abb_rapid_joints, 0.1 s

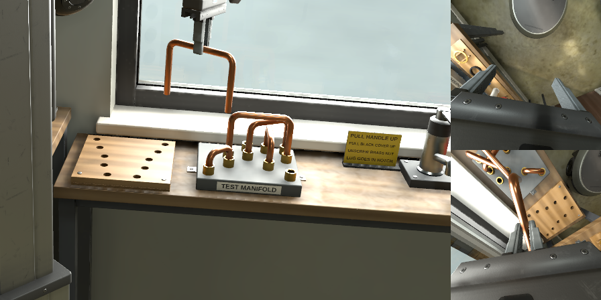R joints 27 117 -54 96 -64 21 69, 215 -729 1013, 0 0 -100, -23 97 0, 14. L joints 135 -14 -112 121 -39 21 -134, 312 -50 1047, 0 0 -100, 0 100 0, 110. Torso joints 753. Camera -808 352 1445, 59 -69 -41, -73 -68 9
T_ROB_R: MoveAbsJ [27.3,116.7,-53.7,96.0,-63.9,20.9,69.5], vmax, fine, tool0;
T_ROB_R: g_MoveTo 14.0;
T_ROB_L: MoveAbsJ [134.8,-14.0,-112.4,121.2,-39.3,21.4,-133.8], vmax, fine, tool0;
T_ROB_L: g_MoveTo 110.0;
Set_torso [752.9];

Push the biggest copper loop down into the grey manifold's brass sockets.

T_ROB_R: MoveAbsJ [32.8,119.4,-64.8,92.4,-60.6,23.2,71.4], vmax, fine, tool0;
T_ROB_R: g_MoveTo 0.0;
T_ROB_L: MoveAbsJ [134.9,-14.0,-112.3,121.2,-39.3,21.4,-133.7], vmax, fine, tool0;
